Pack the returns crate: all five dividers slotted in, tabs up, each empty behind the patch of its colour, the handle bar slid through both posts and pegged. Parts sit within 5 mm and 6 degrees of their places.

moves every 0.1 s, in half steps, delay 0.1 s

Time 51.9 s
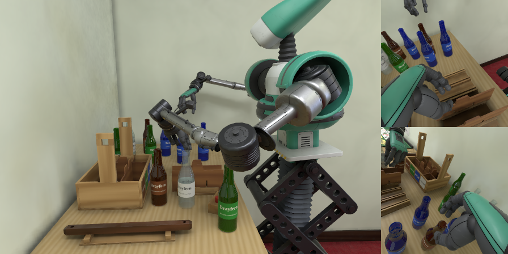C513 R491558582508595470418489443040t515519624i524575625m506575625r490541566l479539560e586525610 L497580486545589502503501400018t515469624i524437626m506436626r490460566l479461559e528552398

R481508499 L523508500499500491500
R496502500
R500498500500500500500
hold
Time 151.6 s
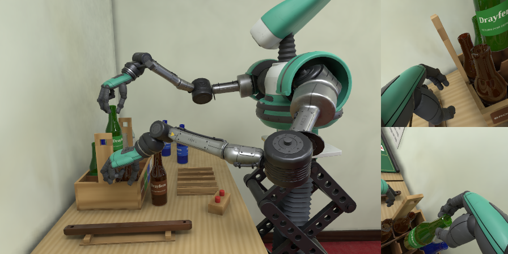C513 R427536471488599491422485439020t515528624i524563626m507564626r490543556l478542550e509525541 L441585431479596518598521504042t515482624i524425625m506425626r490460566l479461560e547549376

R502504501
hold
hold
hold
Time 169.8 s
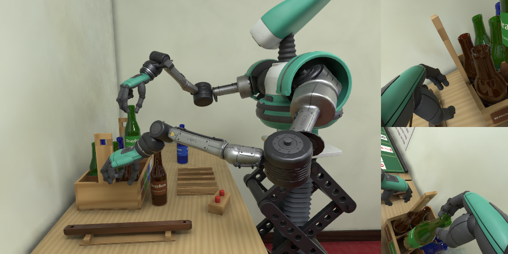C513 R444536472488599491422485440020t515529624i525564625m506564625r490543556l478542550e511530553 L441585431479596518598521504042t515482624i524425625m506425626r490460566l479461560e547549376

R501508503
hold
hold
hold
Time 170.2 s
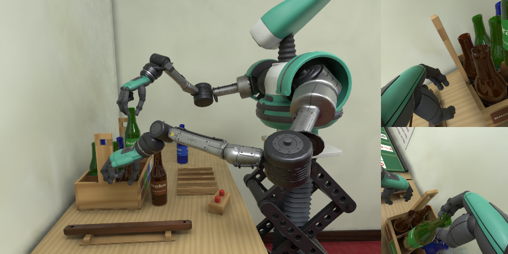C513 R444538472488599491422485440020t515529624i525564625m506564625r490543556l478542550e512531554 L441585431479596518598521504042t515482624i524425625m506425626r490460566l479461560e547549376

hold
R500502500
R498508499
R498516499
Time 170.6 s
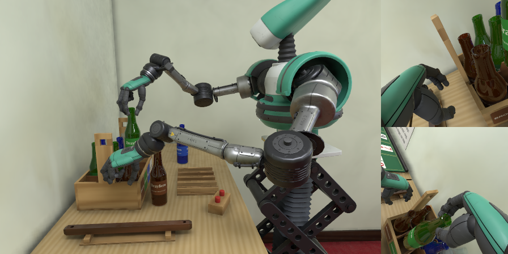C513 R444538472488599491422485440020t515529624i525564625m506564625r490543556l478542550e512531554 L441585431479596518598521504042t515482624i524425625m506425626r490460566l479461560e547549376

R500518500
R502526501
R502536501
R500548500
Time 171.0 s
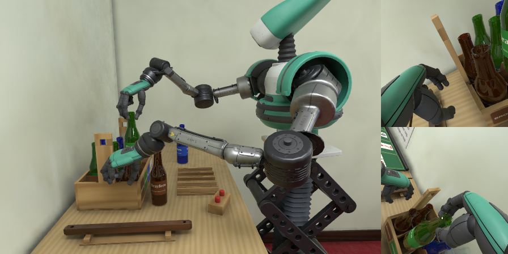C513 R443544472488599491422485440020t515529624i525564625m506564625r490543556l478542550e513534554 L441585431479596518598521504042t515482624i524425625m506425626r490460566l479461560e547549376

R500558500
R502568501
R501574503
R501568503498500499500
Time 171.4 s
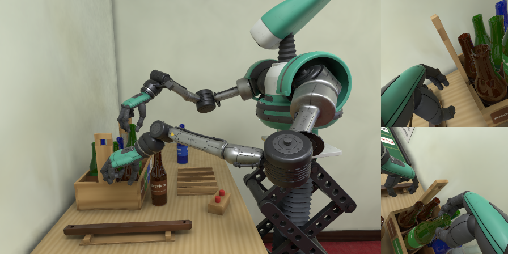C513 R443558472488599491422485440020t515529624i525564625m506564625r490543556l478542550e515541556 L441585431479596518598521504042t515482624i524425625m506425626r490460566l479461560e547549376

R501558503t501518495i498491497m500492497
R502542501t500506499i499497499m500497499
R502528501t500499500i500501500m500501500
R502512501i500502500
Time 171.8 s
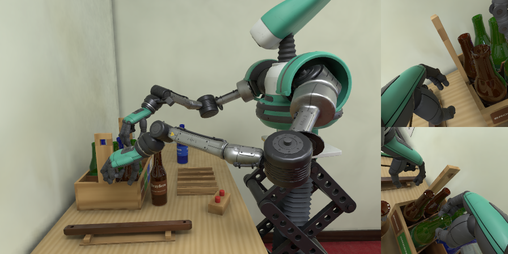C513 R443569472489599490422485440022t515527624i524565625m506564625r490543556l478542550e518546557 L441585431479596518598521504042t515482624i524425625m506425626r490460566l479461560e547549376

Rt500499500i500502500m500502500
Rt500498500i500502500m500502500
Rt500495500i500506500m500506500r500499501l500499501
Rt500495500m500506500r500499502l501497503
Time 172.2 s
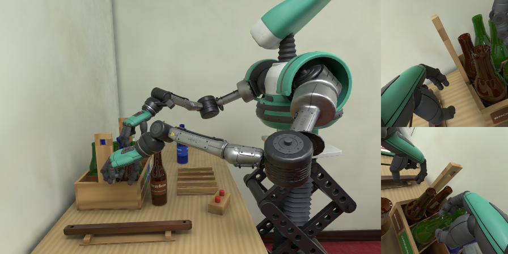C513 R444570472488599491422485440027t515525624i524568625m506567625r490543556l478542551e518546557 L441585431479596518598521504042t515482624i524425625m506425626r490460566l479461560e547549376

Rm500504500r500498506l500499504
R500496500t500499500r500499504l501498504
R500484500r500499506l501499506
R500470500i499500500r500499505l501499504e492482503
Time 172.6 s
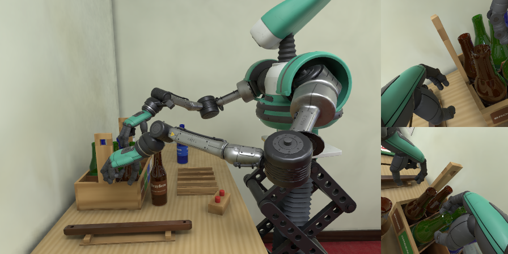C513 R444570472488599491421485440036t515521624i524573625m506572625r490541560l478540555e518546557 L441585431479596518598521504042t515482624i524425625m506425626r490460566l479461560e547549376

R503462508501496498500r500498503
R508462518501494498500t500498500i500502500m500502500r500500502l500500501
R518464543501486498500t500497500i500503500m500503500r500500501l500500501
R530466569503478497500
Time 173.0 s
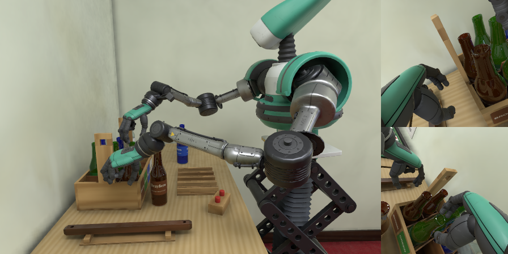C513 R444563474489599490423486438037t515521624i524573625m506573625r490540565l479539559e517543559 L441585431479596518598521504042t515482624i524425625m506425626r490460566l479461560e547549376

R538470587503474497500i500501500
R544472593504472495500
R545478596504470495500
R545484596506470496500
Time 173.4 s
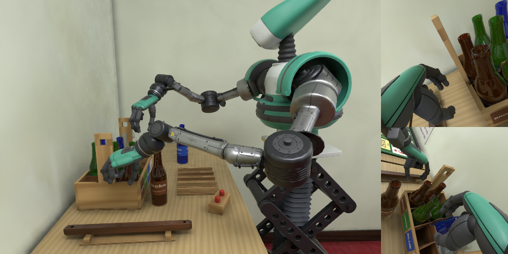C513 R452557491493599491435488425042t515519624i524575625m506575625r490540566l479539559e522541573 L441585431479596518598521504042t515482624i524425625m506425626r490460566l479461560e547549376

R548492595506470496500
R549500596504470495500
R551504596504472495500
R551506596506472496500
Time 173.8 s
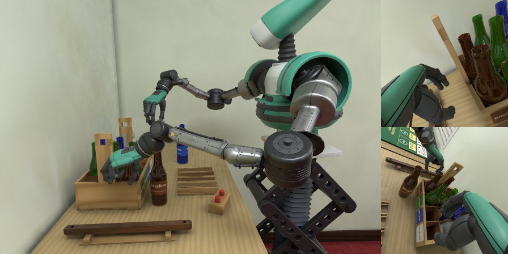C513 R463555514497600493455493411042t515519624i524575625m506575625r490540566l479539559e535539590 L441585431479596518598521504042t515482624i524425625m506425626r490460566l479461560e547549376

R551508596506472496500e557480553
R549512596505474498500
R549512596505474498500
R549512596505474498500
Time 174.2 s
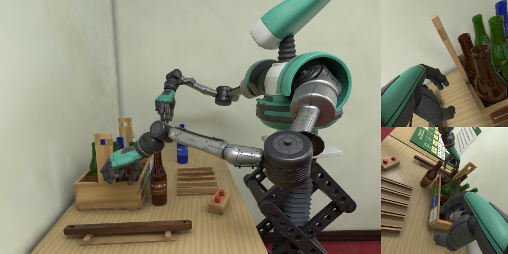C513 R474557534498600497472496404042t515519624i524575625m506575625r490540566l479539559e548535601 L441585431479596518598521504042t515482624i524425625m506425626r490460566l479461560e547549376

R548512593505476498500
R545512590505478498500
R536510569503482497500
R524506545503488497500
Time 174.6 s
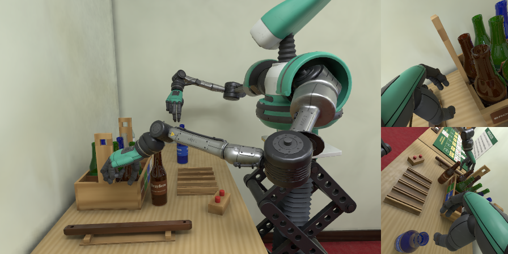C513 R483559554499600500489500401042t515519624i524575625m506575625r490540566l479539559e559528608 L441585431479596518598521504042t515482624i524425625m506425626r490460566l479461560e547549376

R510504523
R503502510501498498500
hold
hold
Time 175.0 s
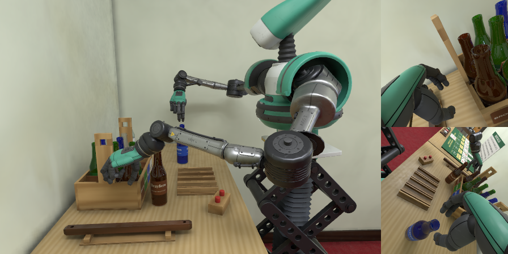C513 R486560558500600500493500400042t515519624i524575625m506575625r490540566l479539559e560527608 L441585431479596518598521504042t515482624i524425625m506425626r490460566l479461560e547549376

R501510498 L506484502496502499500
R501524498 L511466506490506498500
R503542499499500502500 L529448519482514497500
R503550499t500503500i500497500m500497500 L548436531475518497500
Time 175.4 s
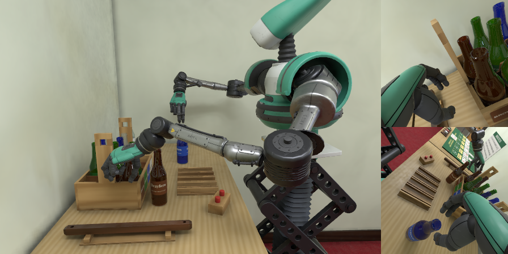C513 R486563558500600500493500400042t515519624i524575625m506575625r490540566l479539559e561528608 L443580432480597514598520500042t515482624i524425625m506425626r490460566l479461560e546547376

R503544499t500509500i500491500m500491500 L560432540471520498500
R500532500t500512500i500488500m500488500 L566438546471522498500
R500518500t500511500i500488500m500488500 L566446553470522499500
Rt501502499i500498499m500498499 L562456557470522499500e471480515
